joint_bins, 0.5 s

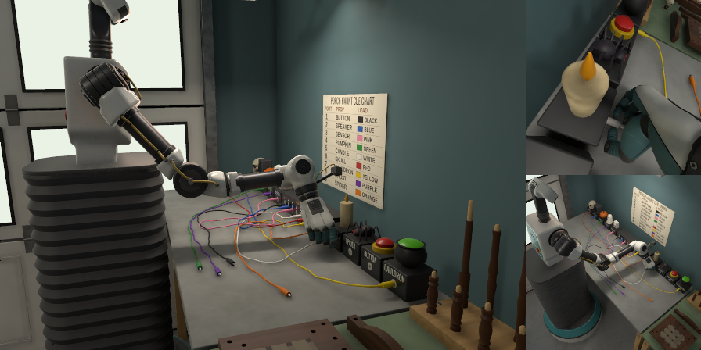R joints 36 8 61 -19 -83 97, 585 -375 14, 25 19 -95, -7 -98 -21, 10, tips 14 29 107, 18 63 109, 6 44 64, -10 42 57, -22 41 52. Torso joints 327. Base. Camera 106 -1335 419, 29 94 -19, 96 -29 -2

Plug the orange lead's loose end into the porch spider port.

111 132 171 134 104 119 23 130 131 128 128 126 128 128 128 133 128 126 133 128 128 132 128 128 128 128
